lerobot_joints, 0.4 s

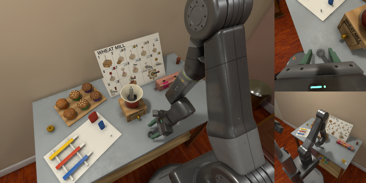R joints 0 50 116 83 32 26, 368 109 54, 14 52 -84, 97 -26 0, 56. Torso joints 526. Base. Camera 116 281 764, 58 -22 -79, -38 -93 -1
{"j1.pos": -0.2, "j2.pos": 50.3, "j3.pos": 115.6, "j4.pos": 82.8, "j5.pos": 31.7, "j6.pos": 26.3, "grip.pos": 51, "t1.pos": 526.0, "forward.pos": 0.0, "left.pos": 0.0, "turn_left.pos": 0.0}

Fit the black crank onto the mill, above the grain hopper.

{"j1.pos": 1.5, "j2.pos": 57.7, "j3.pos": 113.8, "j4.pos": 89.8, "j5.pos": 31.8, "j6.pos": 15.6, "grip.pos": 51, "t1.pos": 526.1, "forward.pos": 0.0, "left.pos": 0.0, "turn_left.pos": 0.0}
